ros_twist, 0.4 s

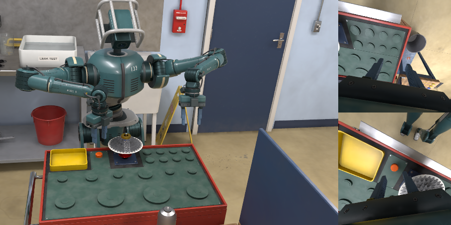R 397 -169 1055, 0 0 -100, -51 86 0, 44. L 468 226 1126, 26 -4 -97, 18 98 1, 61. Base. Camera 1816 -495 1898, -82 37 -43, 37 92 9

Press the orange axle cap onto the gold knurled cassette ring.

right_twist: {linear: {x: -0.002, y: -0.003, z: -0.083}, angular: {x: 0.01, y: 0.00, z: 0.04}}
right_gripper: {position: 0.044}
left_twist: {linear: {x: 0.000, y: 0.000, z: 0.000}, angular: {x: 0.00, y: 0.00, z: 0.00}}
left_gripper: {position: 0.061}
cmd_vel: {linear: {x: 0.000, y: 0.000}, angular: {z: 0.000}}
